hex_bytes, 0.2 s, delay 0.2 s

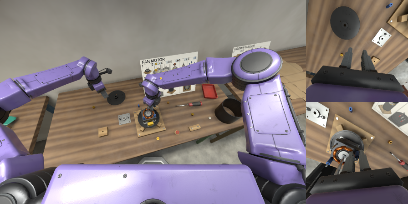R -4 572 331, 0 100 0, 61 0 80, 18. L -305 542 406, 1 100 0, 56 0 -83, 30. Base. Head 0 57. Camera 714, 0 84 54, 100 0 0

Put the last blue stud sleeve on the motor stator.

7BE821699800800800CF39BE91C9058007FD86EAEC800800800800800
